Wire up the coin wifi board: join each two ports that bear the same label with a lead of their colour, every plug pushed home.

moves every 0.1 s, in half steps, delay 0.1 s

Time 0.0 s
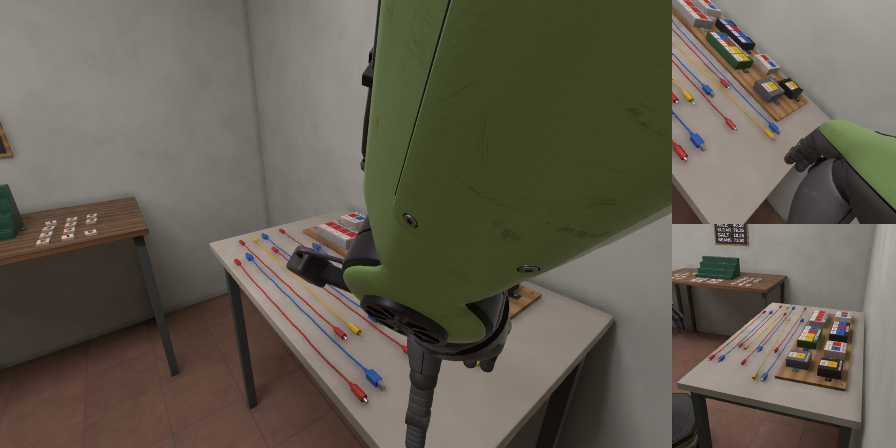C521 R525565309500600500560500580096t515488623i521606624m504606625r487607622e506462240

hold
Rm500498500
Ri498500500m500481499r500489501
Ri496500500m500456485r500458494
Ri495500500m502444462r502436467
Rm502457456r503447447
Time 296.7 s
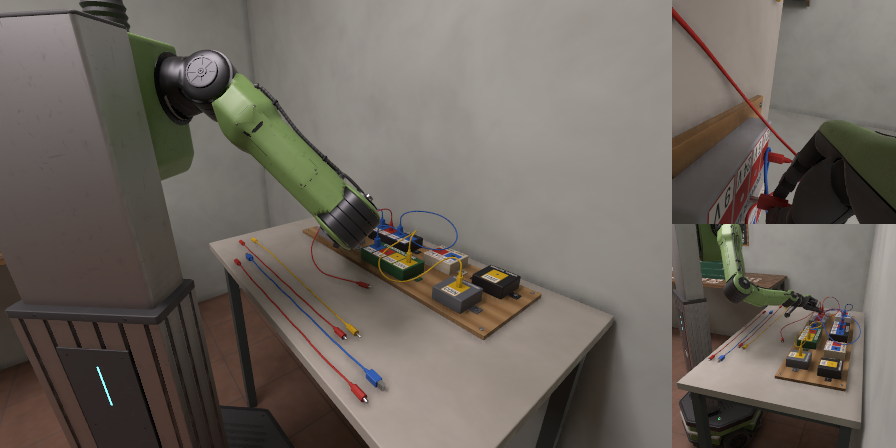C521 R504593503551545573421491561002t516535625i518558626m506545562r490540557e505548385

hold
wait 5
R502500501
hold
hold
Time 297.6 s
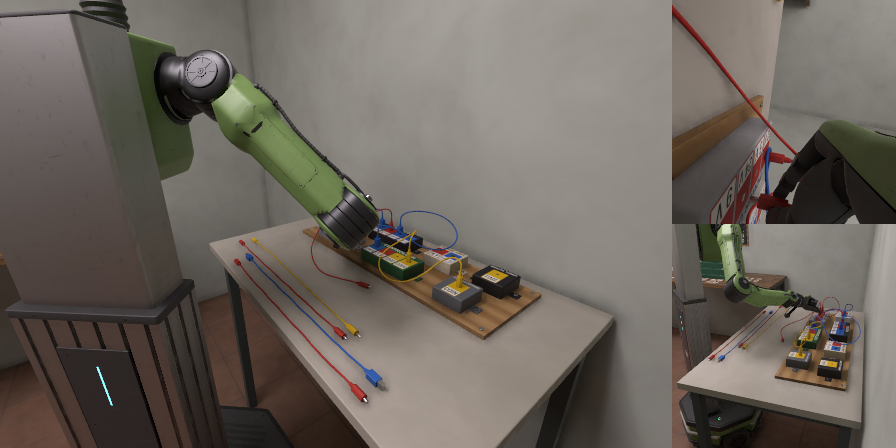C521 R505593503552544573421491561002t516535625i518558626m506545562r490540557e505548385

hold
R500502500
R500504500500502500500
R500508500
R499510502500502500500
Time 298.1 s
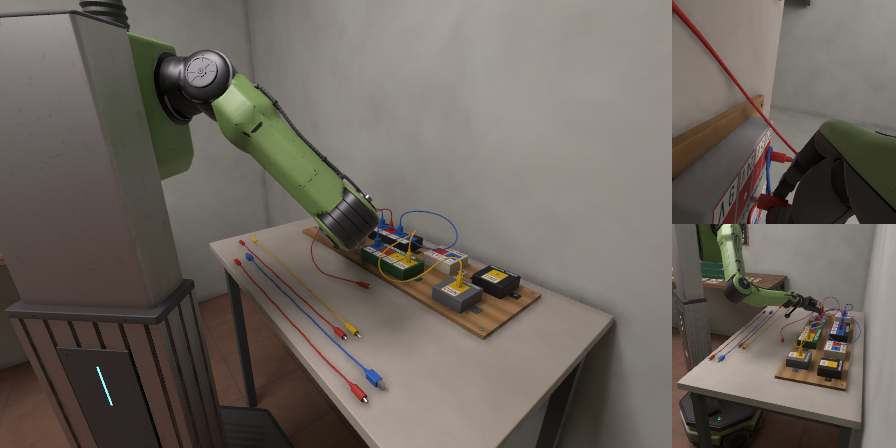C521 R505594503552545573422491562002t516535625i518558626m506545562r490540557e504549385

R497508501500502500500
R498506499500502500500
R501508498
R503510497
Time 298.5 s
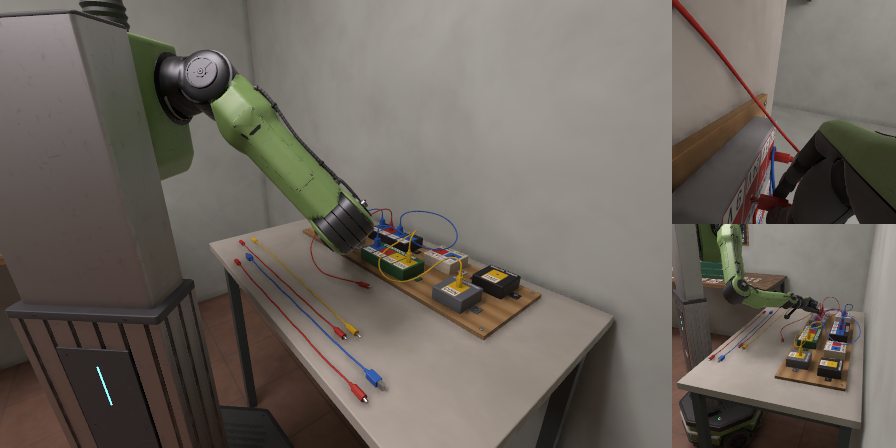C521 R505595503553544572423491563002t516535624i518558626m506545562r490540557e502551385

R506514496
R506516496498502499500
R506514496
hold
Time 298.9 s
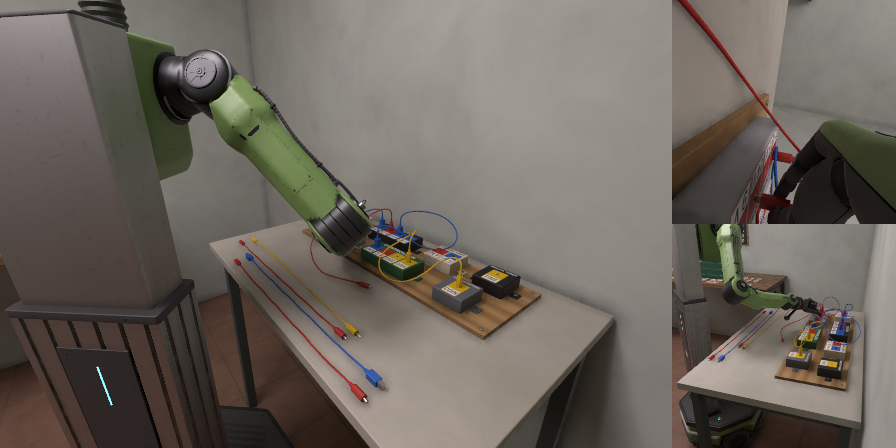C521 R505596503553543573423491563001t515535624i518558626m506545562r490540557e502552385

hold
R503504497t502508498i501490497r500499501
R500498500t500499500i500499500r500501500
R500498500500500500500t500498500i500501500r500501500
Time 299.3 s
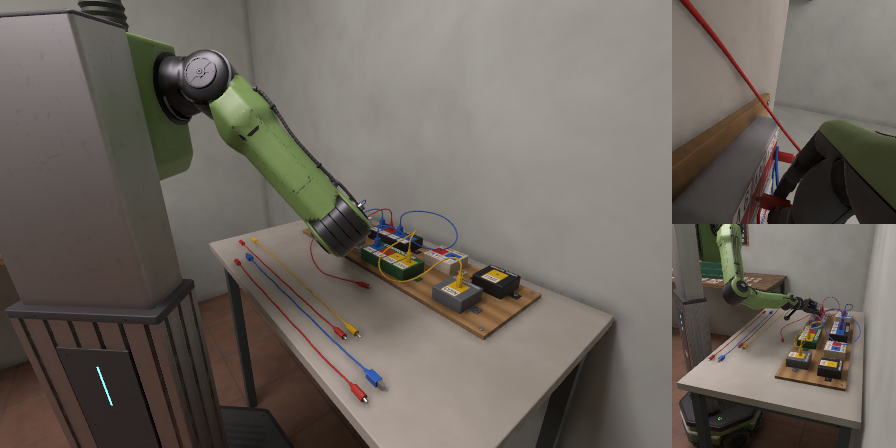C521 R505596503554544572423491563002t515535624i518558626m506545562r490539557e502552385

R502498501500500500500t500498500i500503500r500500499
R500496504495508502500t500497500i500504500
R500492511489518504500t500494500i499508499m500499503r500499502
R499490513486524507500t500495500i498506499m500499506r500500505
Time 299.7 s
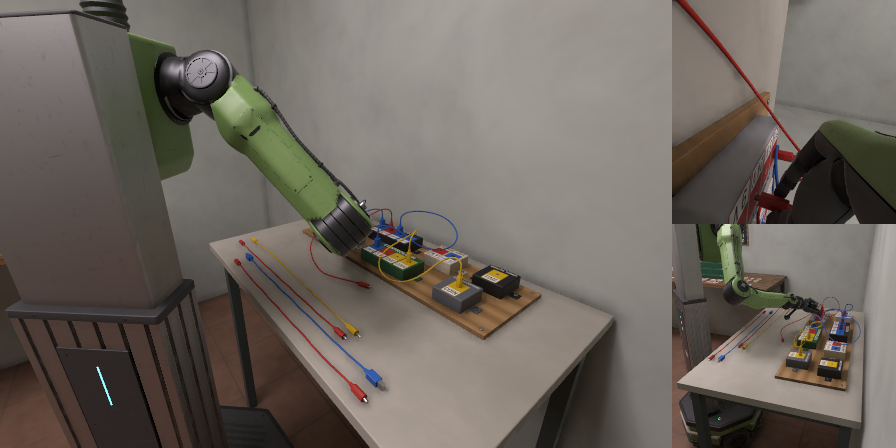C521 R505595504556546569425492566007t515532625i518562626m506545562r490539557e501553386

R498488510486524507500i498503499r500501507
R496486505486524507500m500500506r500501506
R497484501488524508500m500500503r500501504
R496484498488522508500
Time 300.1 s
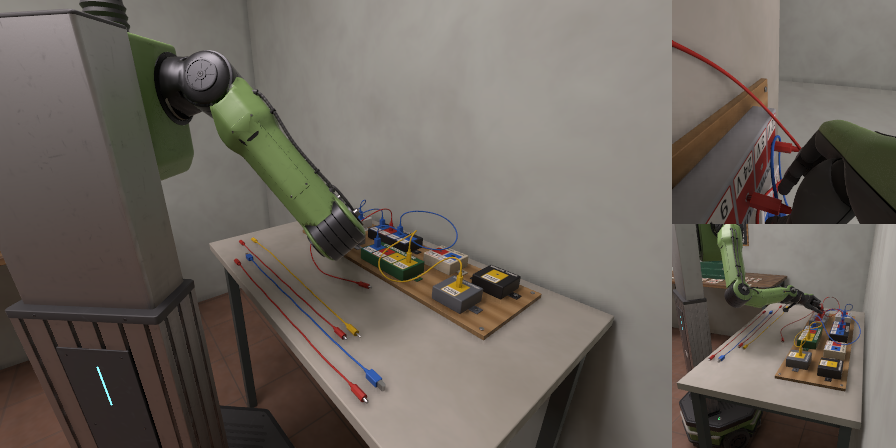C521 R505593505564555553439496579013t515528624i516567625m506544569r490540564e498556390

R495486498489520506500m500500502r500500501
R495492498491514505500r500500501
Rm500500502
Rm500500502
